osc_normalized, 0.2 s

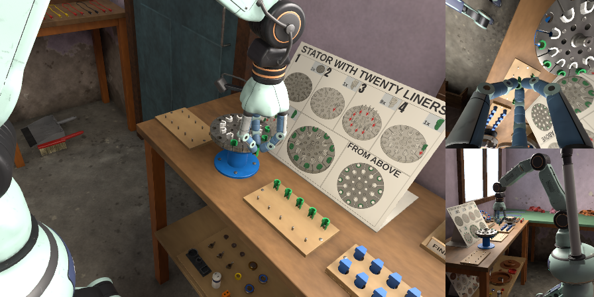R 434 -108 157, 1 -1 -100, 100 3 1, 7, tips 0 -12 146, 10 6 146, -10 6 146. Base. Camera 16 -510 568, 50 62 -60, 81 -59 7

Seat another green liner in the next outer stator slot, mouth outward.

[-0.031, 0.308, 0.033, 0.000, 0.000, 0.000, 1.00, 0.000, 0.000, 0.000, 0.000, 0.000, 0.000, 0.000, 0.000, 0.000, 0.000, 0.000, 0.000]
